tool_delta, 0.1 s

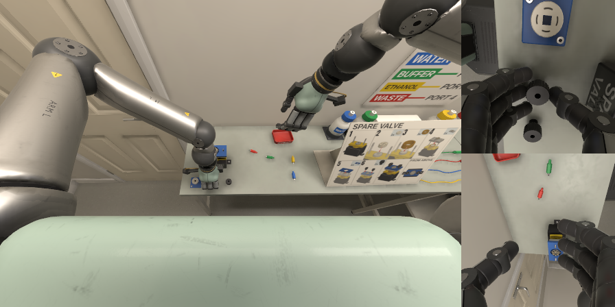R 176 369 345, -24 95 20, -3 20 -98, 44, tips 0 -32 145, 23 30 146, 0 30 146, -23 30 146. L -84 648 234, -1 100 -1, -2 1 100, 22, tips 0 20 145, 23 -15 145, 0 -20 148, -23 -13 146. Base. Head 0 60. Camera 683, 0 87 50, 100 0 0

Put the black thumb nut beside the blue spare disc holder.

R500500500500500500501t500500500i500500500m500500500r500500500 L500500509499499500485t500494498i500500500m500507498r500500500 B500500500 E499499
